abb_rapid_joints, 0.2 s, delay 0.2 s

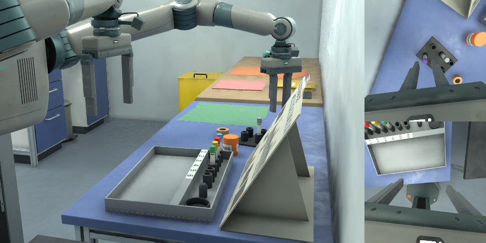R joints 104 13 -78 114 -72 98 -77, 441 25 230, 0 0 -100, 0 -100 0, 128. L joints -64 132 43 55 120 -79 -42, 689 589 123, 0 -1 -100, -63 -77 1, 36. Torso joints 611. Base. Camera 1104 -783 472, -48 84 -27, 87 49 -1
T_ROB_R: MoveAbsJ [103.9,13.4,-78.5,113.6,-71.6,97.7,-77.2], vmax, fine, tool0;
T_ROB_R: g_MoveTo 128.0;
T_ROB_L: MoveAbsJ [-64.4,131.9,43.1,55.2,120.1,-78.7,-42.2], vmax, fine, tool0;
T_ROB_L: g_MoveTo 35.5;
Set_torso [611.1];
Set_base [0.0,0.0,0.0];

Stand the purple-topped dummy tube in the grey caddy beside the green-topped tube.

T_ROB_R: MoveAbsJ [103.9,13.4,-78.5,113.5,-71.6,97.7,-77.2], vmax, fine, tool0;
T_ROB_L: MoveAbsJ [-65.3,131.8,43.0,55.9,119.6,-77.1,-41.7], vmax, fine, tool0;
